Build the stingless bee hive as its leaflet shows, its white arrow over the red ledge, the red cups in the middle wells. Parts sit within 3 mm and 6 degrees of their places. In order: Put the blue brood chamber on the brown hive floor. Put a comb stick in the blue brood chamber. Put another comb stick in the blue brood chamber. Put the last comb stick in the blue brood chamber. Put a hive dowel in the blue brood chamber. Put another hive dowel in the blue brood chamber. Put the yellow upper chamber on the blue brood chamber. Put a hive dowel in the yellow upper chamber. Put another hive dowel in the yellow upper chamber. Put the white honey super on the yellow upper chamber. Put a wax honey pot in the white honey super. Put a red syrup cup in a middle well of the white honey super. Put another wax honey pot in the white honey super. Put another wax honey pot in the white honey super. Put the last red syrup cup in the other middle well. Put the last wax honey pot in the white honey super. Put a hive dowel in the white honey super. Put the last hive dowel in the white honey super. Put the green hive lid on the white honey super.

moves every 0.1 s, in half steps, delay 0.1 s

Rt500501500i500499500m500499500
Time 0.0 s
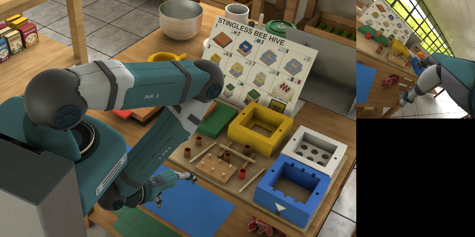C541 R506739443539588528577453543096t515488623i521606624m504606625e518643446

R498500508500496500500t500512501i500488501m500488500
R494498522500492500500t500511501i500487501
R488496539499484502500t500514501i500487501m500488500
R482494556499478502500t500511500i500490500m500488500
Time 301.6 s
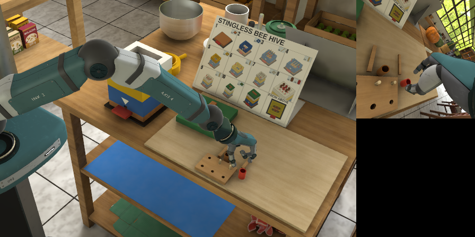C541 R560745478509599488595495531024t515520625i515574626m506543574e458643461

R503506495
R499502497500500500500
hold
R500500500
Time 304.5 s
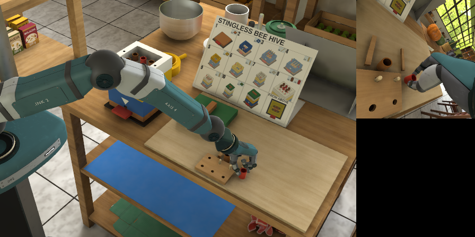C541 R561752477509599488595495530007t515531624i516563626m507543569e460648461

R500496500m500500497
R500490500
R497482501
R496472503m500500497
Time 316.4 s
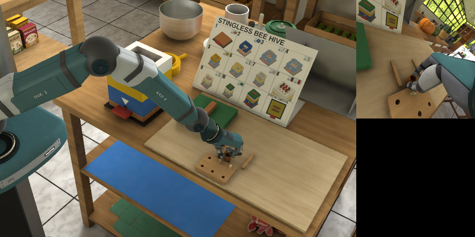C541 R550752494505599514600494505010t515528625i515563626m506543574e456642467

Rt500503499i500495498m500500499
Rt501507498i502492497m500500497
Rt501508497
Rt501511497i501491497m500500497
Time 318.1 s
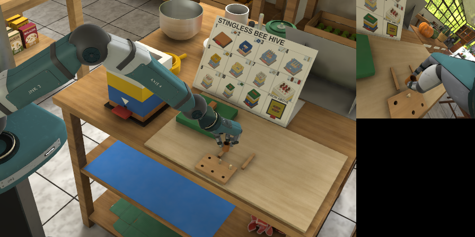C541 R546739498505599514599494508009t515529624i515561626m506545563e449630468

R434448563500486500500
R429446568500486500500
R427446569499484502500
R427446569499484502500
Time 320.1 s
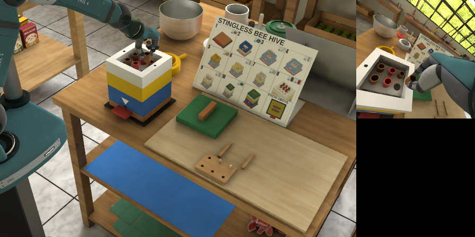C541 R479699559497599514580494559009t515529624i515561626m506545563e408604478

R492546507500498500500
R496540503
R497528501
R498514499
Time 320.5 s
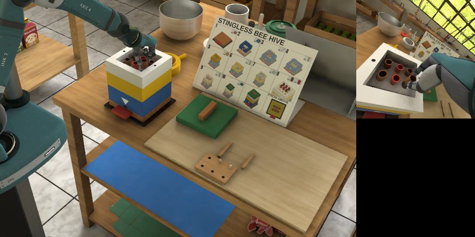C541 R478707561496599514579494561009t515529624i515561626m506545563e410606481

hold
R500500500
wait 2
R499502497
R499506497
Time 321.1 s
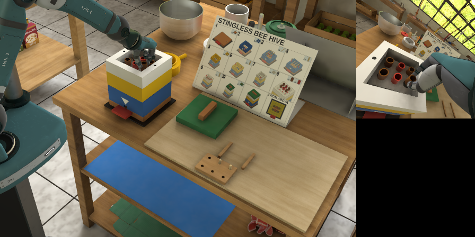C541 R477709561496599514579494561009t515529624i515561626m506545563e410606481

R499508497
R500510500
R500510500
R500510500
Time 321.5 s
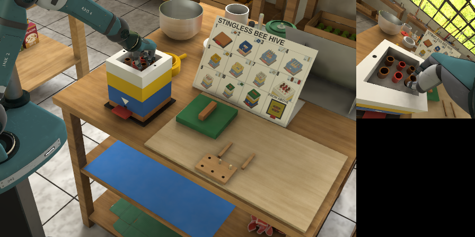C541 R477710561496599514579494561009t515529624i515561626m506545563e411607482

R498510499
R500510500
R500508500
hold
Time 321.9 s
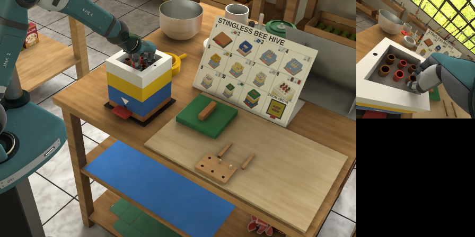C541 R477712561496599514579494561009t515529624i515561626m506545563e412607483

hold
hold
Rt500507499i501493498
Rt500502500i500498500
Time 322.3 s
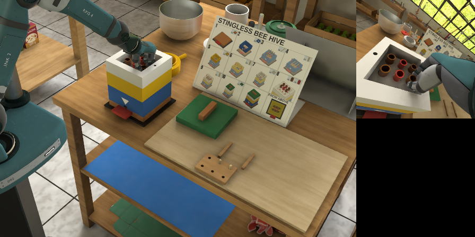C541 R477712561496599514579494561010t515529624i515561626m506545563e412607482

Rt500499500i500501500
Rt500497500i500503500
Rt500495499i500505499
hold
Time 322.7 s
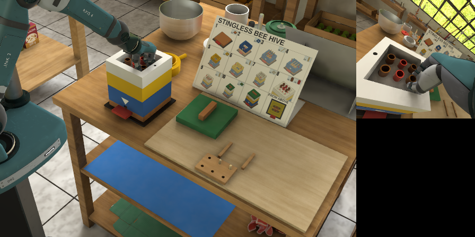C541 R477712561496599514579494561014t515526624i515564626m506545563e412607482

Rt500499500i499505500m500499503
Rt500502500m500498504
Ri500501500m500499503
Rm500500507
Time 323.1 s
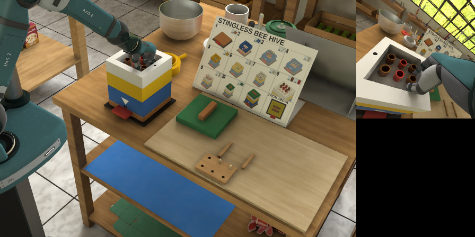C541 R477712561496599514579494561016t515525624i515569626m506543566e412607482

Rm500500506
R498500499
R497500496m500500502
R497494496m500500502
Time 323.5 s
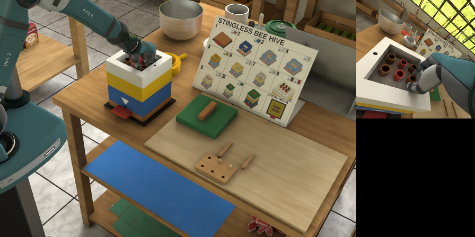C541 R477712560496599514579494561015t515526624i515568625m506543572e411607482

R498486499
R500478500
R500472500
R500466500
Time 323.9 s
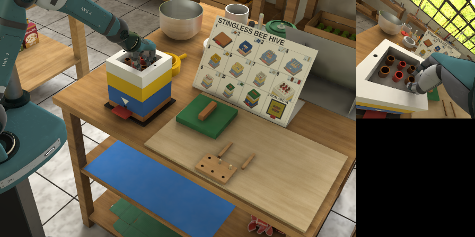C541 R477708560496599514579494561015t515526624i515568625m507543574e410606481

R500464500
R500470500
R500478500
R500488500
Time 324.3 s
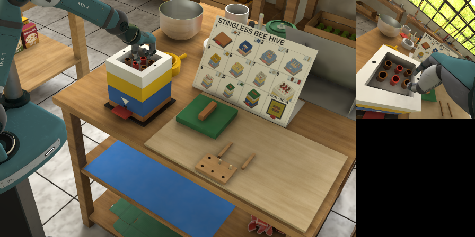C541 R477702560496599514579494561015t515526624i515568625m507543574e408604478

hold
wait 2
Rt500499501i500502501
Rt500491502i499511502
Rt500478502i500521501
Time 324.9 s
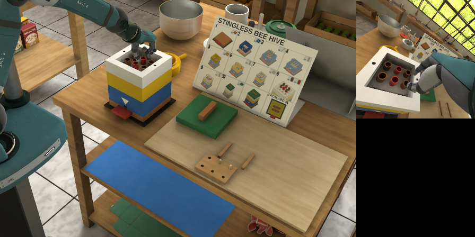C541 R477702560496599514579494561019t515524625i515572627m506543574e408604478

Rt500471500i500530498
Rt501472497i501524497
Rt500481497i500517497
hold
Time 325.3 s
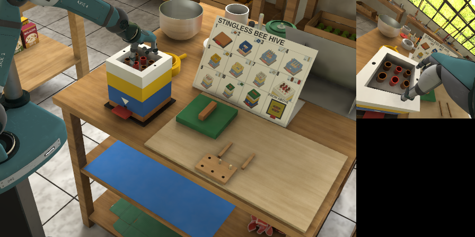C541 R477702560496599514579494561066t515492624i515602625m506543574e408604478

Ri500503499
hold
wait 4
R510496489500502500500t500514501i500485501
R523494476500506500500t500516500i500482497
